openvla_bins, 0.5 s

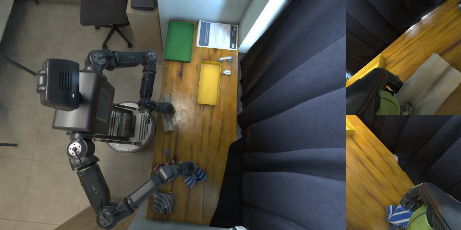R 70 283 989, 0 20 98, 99 -14 3, 44, tips 15 18 124, 21 76 125, 4 76 125, -13 77 121, -28 79 110. L -29 -9 1173, 17 20 97, -98 -4 18, 15, tips 16 -33 124, 21 -64 125, 4 -63 124, -13 -60 122, -27 -61 109. Base. Camera 1922, 0 -20 -98

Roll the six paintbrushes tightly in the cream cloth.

128 128 128 128 128 128 117 128 128 128 128 128 128 128 128 128 128 128 128 128 128 128 128 127 124 138 129 126 1 128 128 128 128 128 128 128 128 128 128 128 128 128 128 128 128 128 128
